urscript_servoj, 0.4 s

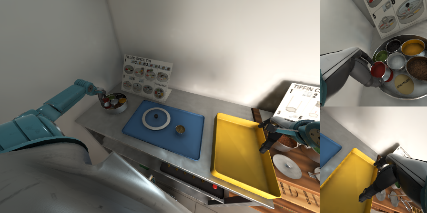R joints 46 29 -34 119 28 -104 43, 488 -179 224, 0 0 -100, 100 0 0, 96, tips 15 -12 123, 21 106 124, 4 106 125. L joints -9 60 18 74 45 -51 26, 368 701 68, -1 0 -100, -72 -69 0, 34, tips 15 -12 124, 15 -78 125, 6 -45 63. Torso joints 394. Base. Head 33 46. Camera 109 44 602, 58 38 -72, 54 -84 0
servoj([0.7956, 0.5112, -0.5946, 2.0791, 0.4828, -1.8178, 0.7552]) # right
rq_move(0) # right
set_thumb([0.015, -0.012, 0.123]) # right
set_index([0.021, 0.106, 0.124]) # right
set_middle([0.004, 0.106, 0.125]) # right
servoj([-0.1575, 1.0528, 0.3206, 1.2865, 0.7939, -0.8970, 0.4617]) # left
rq_move(165) # left
set_thumb([0.015, -0.012, 0.124]) # left
set_index([0.015, -0.078, 0.125]) # left
set_middle([0.006, -0.045, 0.063]) # left
set_torso([0.394])
set_base([0.000, 0.000, 0.0000])
set_head([0.5753, 0.8084])

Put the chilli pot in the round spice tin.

servoj([-0.1119, 1.0200, 0.2688, 1.2304, 0.7718, -0.8475, 0.4451]) # left
rq_move(206) # left
set_thumb([0.016, -0.027, 0.122]) # left
set_index([0.016, -0.064, 0.123]) # left
set_base([0.000, 0.000, -0.0001])
